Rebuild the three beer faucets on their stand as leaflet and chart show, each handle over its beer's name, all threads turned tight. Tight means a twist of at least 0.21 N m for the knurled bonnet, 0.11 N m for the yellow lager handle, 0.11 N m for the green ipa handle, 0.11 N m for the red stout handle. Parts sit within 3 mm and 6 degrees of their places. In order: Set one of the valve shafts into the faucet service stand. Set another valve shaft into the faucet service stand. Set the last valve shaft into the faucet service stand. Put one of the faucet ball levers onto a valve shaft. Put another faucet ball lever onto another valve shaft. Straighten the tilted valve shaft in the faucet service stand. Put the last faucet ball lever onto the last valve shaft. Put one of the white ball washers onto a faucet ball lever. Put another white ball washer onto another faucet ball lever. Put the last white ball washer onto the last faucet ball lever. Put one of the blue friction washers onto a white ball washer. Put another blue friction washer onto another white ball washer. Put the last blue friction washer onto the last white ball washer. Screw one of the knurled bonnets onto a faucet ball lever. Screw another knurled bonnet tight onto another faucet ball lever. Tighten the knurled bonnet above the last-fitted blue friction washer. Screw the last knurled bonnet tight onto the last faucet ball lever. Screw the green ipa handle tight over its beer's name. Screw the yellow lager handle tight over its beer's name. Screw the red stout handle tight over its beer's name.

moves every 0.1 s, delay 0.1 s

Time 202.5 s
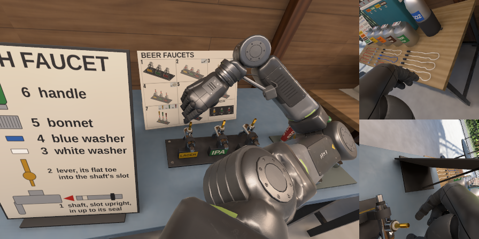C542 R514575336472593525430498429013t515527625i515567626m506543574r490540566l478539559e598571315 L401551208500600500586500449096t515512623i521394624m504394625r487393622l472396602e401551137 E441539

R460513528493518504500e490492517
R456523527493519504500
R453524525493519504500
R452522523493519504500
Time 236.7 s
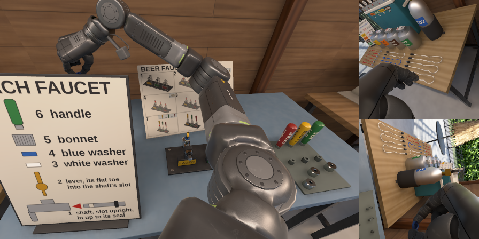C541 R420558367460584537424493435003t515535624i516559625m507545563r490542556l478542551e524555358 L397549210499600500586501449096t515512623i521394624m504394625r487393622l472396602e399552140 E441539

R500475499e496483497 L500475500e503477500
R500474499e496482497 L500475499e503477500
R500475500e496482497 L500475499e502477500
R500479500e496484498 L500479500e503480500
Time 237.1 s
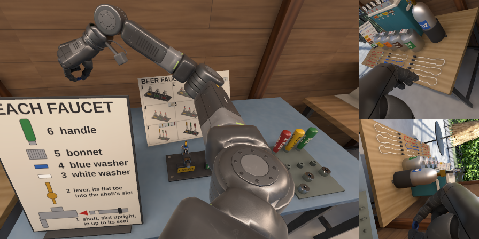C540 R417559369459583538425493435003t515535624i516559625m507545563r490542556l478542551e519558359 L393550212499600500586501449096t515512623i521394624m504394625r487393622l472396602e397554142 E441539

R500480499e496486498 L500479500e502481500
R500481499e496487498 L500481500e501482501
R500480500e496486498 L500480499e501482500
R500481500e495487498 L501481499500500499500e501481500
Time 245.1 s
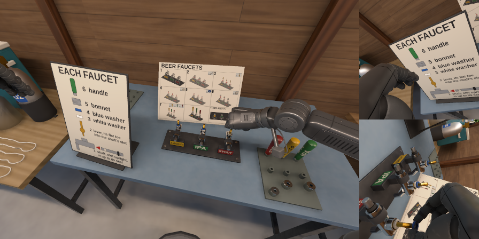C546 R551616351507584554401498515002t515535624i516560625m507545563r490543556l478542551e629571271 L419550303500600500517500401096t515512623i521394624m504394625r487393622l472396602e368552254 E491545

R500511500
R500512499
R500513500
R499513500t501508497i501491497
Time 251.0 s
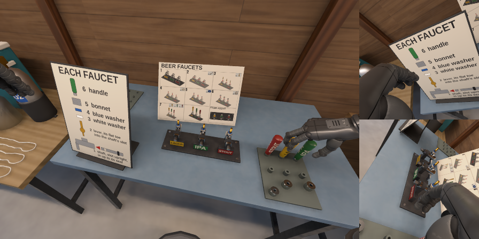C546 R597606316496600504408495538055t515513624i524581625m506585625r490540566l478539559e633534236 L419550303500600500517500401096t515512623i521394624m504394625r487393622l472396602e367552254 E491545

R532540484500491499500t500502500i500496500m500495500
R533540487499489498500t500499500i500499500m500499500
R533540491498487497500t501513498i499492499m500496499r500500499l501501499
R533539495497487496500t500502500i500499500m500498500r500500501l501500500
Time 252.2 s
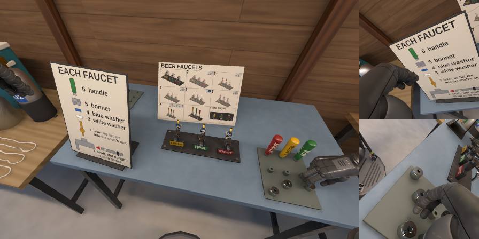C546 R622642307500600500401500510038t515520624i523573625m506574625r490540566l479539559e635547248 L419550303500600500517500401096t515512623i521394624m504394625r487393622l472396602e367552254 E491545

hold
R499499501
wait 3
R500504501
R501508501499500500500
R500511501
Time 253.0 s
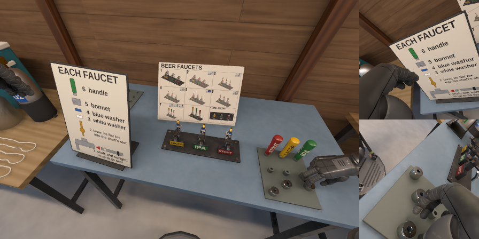C546 R622642307500600501401500510038t515520624i523573625m506574625r490540566l479539559e635548249 L419550303500600500517500401096t515512623i521394624m504394625r487393622l472396602e367552254 E491545

R499510501
R499510500
R499509500
R499505500
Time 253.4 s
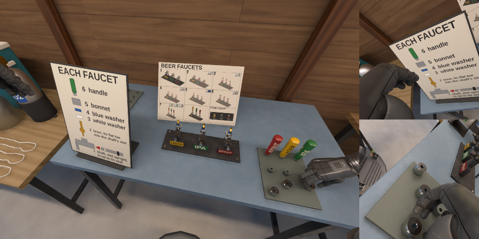C546 R623646307500600500401500510038t515520624i523573625m506574625r490540566l479539559e635550251 L419550303500600500517500401096t515512623i521394624m504394625r487393622l472396602e367552254 E491545

hold
hold
Rt500503500i500497500m500497500
Rt500509500i500492500m500492500
Rt500512500i500489500m500488500
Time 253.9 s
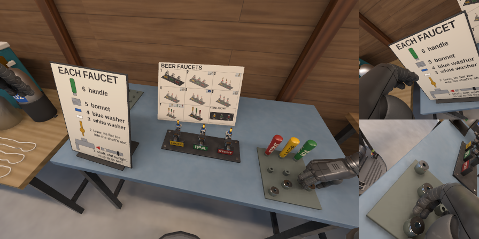C546 R623648307500600500401500510037t515521624i523573625m506573625r490540566l479539559e635551252 L419550303500600500517500401096t515512623i521394624m504394625r487393622l472396602e367552254 E491545

Rt500504499i500498499m500498499
Rt501508497i499497498m500497498r500500498l500501498
Rt502515495i499495498m500495497r500500497l500500497
Rt501515496i499493499m500494498r500500497l501500497
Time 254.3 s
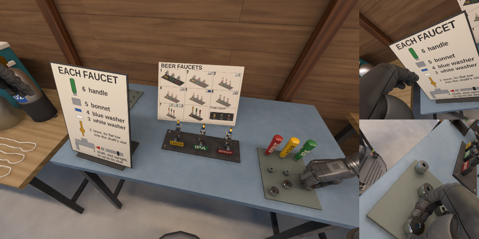C546 R623648307500600500401500510024t515528624i523567625m506567625r490540565l479539559e635551252 L419550303500600500517500401096t515512623i521394624m504394625r487393622l472396602e367552254 E491545

Rt501513497i499492499m499493498r500500497l501500498
Ri499491498m499492498r500500497l501501498
Rr500500497l500500498
Rt501514496r500500497l500500498
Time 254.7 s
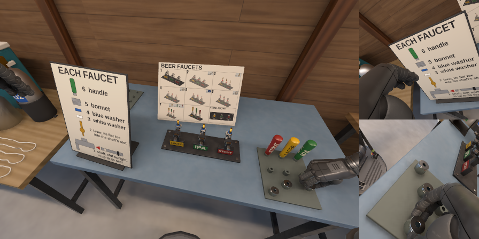C546 R623648307500600500401500510021t515530624i523566625m506566625r490540561l479540555e635551252 L419550303500600500517500401096t515512623i521394624m504394625r487393622l472396602e367552254 E491545

hold
R499494500r500501497l500501498
R499486500
R497473499500499500500
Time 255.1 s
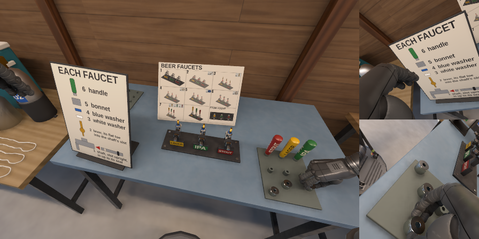C546 R623648307500600499401500510021t515530624i523566625m506566625r490540558l479540553e635550252 L419550303500600500517500401096t515512623i521394624m504394625r487393622l472396602e367552254 E491545

R492461498500497500500t500514496r499501499l500501499
R484452498501495500500
R475450499501494500500
R466454502501493501500r500502499l500501499
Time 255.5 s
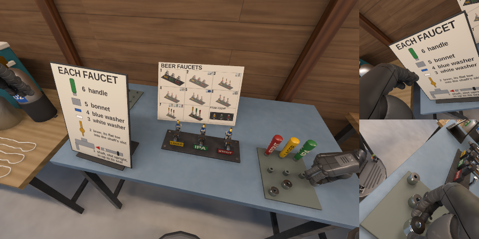C546 R620634307500600500400500507021t515530624i523566625m506566625r490541557l478541551e635545245 L419550303500600500517500401096t515512623i521394624m504394625r487393622l472396602e367552254 E491545

R459461508500492501500
R455469514500491501500
R453476521500490501500
R452481526501490501500
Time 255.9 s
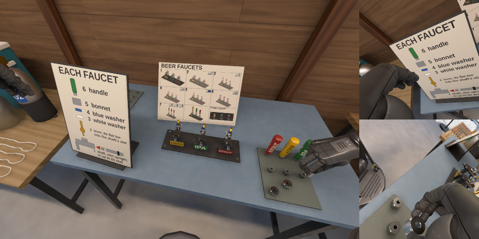C546 R605618309499600501400499496021t515530624i524566625m506566625r490543556l478542551e635542243 L419550303500600500517500401096t515512623i521394624m504394625r487393622l472396602e367552254 E491545

R452484530501490501500
R453486533500490500500
R454488535500490500500
R456489537500490500500
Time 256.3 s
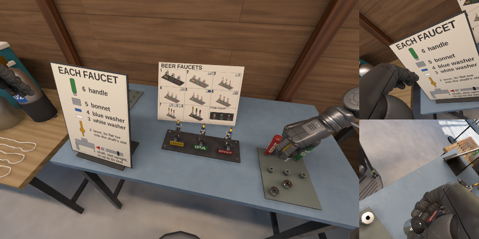C546 R586612320498600502402499482021t515530624i524566625m506566625r490543556l478542551e635551256 L419550303500600500517500401096t515512623i521394624m504394625r487393622l472396602e367552254 E491545

R457489538500489500500
R458489539500489500500
R458490539500489499500
R458491539500489499500e462515558
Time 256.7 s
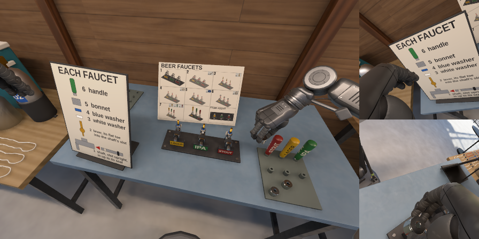C546 R570608334498600501405499468021t515530624i524566625m506566625r490543556l478542551e627565278 L419550303500600500517500401096t515512623i521394624m504394625r487393622l472396602e367552254 E491545

R459495538499488499500
R466504531500489500500
R477517520500492500500
R490519508500496500500
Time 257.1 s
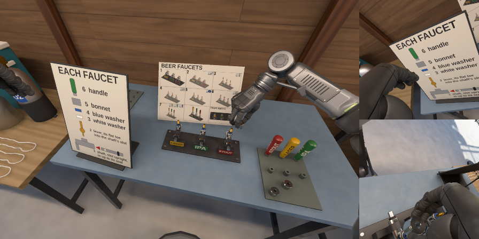C546 R554606349499600499412499453021t515530624i524566625m506566625r490543556l478542551e612570299 L419551303500600500517500401096t515512623i521394624m504394625r487393622l472396602e368552253 E491545

R497511501
hold
R501499499501500500500
hold
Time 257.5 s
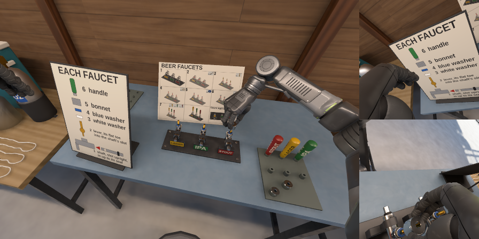C546 R551612352499600499413499450021t515530624i524566625m506566625r490543556l478542551e608572302 L419550303500600500517500401096t515512623i521394624m504394625r487393622l472396602e368552253 E491545

hold
R501499500499500501500
R503500500498500503500
R503501499498500504500
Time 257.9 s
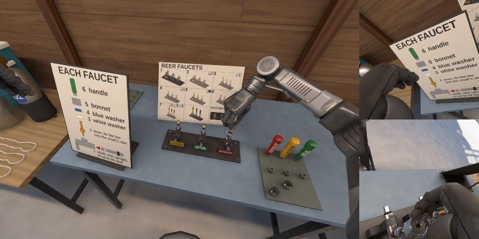C546 R551612352499600499414499450021t515530624i524566625m506566625r490543556l478542551e608573302 L419551303500600500517500401096t515512623i521394624m504394625r487393622l472396602e368552253 E491545

R502503499
R501507499
R500511499
R500512498
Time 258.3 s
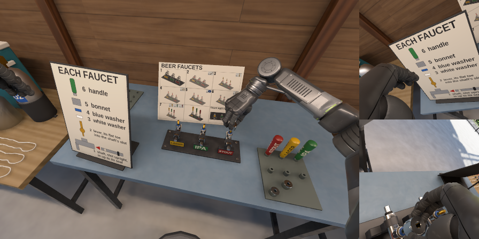C546 R552613352495600497414494450021t515530624i524566625m506566625r490543556l478542551e608574301 L419551303500600500517500401096t515512623i521394624m504394625r487393622l472396602e368552253 E491545

R500512498
R500512498
R500513499
R500512499
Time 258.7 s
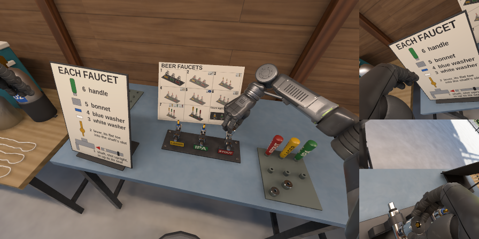C546 R552619352495600497414495450021t515530624i524566625m506566625r490543556l478542551e608576301 L419551303500600500517500401096t515512623i521394624m504394625r487393622l472396602e368552253 E491545

R500511499
R500507499
hold
hold
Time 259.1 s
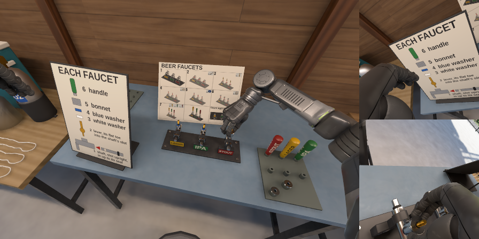C546 R552623352495600497414494450021t515530624i524566625m506566625r490543556l478542551e607578300 L419551303500600500517500401096t515512623i521394624m504394625r487393622l472396602e368552253 E491545

hold
R500500499500504500500t501517495i499490497m501492497
R500500499500511500500t502527489i498485495m500487494l500499501
R501500499500529500500t503529489m500486494e523495478
R501500499500547500500t503530489i497484495m499485494
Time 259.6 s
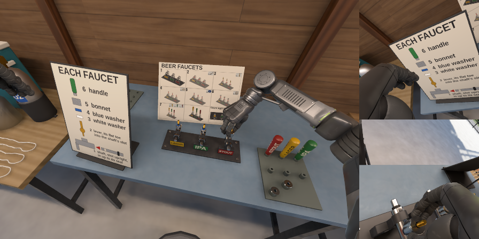C546 R552623352495600497411495455020t514530624i524565625m506566625r490543556l478542551e609578299 L419551303500600500517500401096t515512623i521394624m504394625r487393622l472396602e368552253 E491545

R501500499501556500500l501500500
R501500499501556500500t503526490i498485495m499486495
R501500500501550500500t503523492i498486496m500488496
R500500501500544501500t502520493i498488496m500489496
